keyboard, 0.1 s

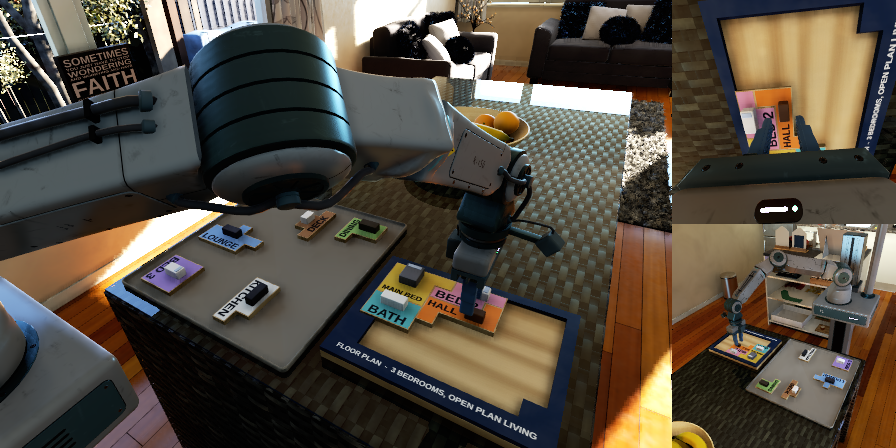R 190 464 472, 0 100 0, -53 0 -85, 33. Base. Camera 532, -3 55 84, 100 6 0

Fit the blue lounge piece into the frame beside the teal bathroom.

> a18 r7 w11 z3
